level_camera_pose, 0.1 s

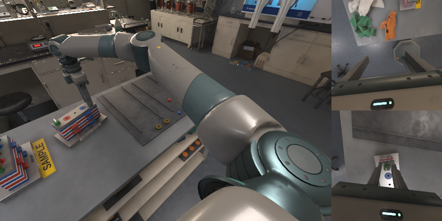R -378 449 554, 0 100 0, 69 0 -73, 34. L -500 190 -102, 1 100 0, 73 -1 69, 128. Base. Head -43 42. Camera 570, 0 68 74, 100 0 0
R406612389500600500569500427034 L375548224501600500573499569128 B500500500 E500500

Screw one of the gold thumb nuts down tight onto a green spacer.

R406609388500600500569500427046 E501500
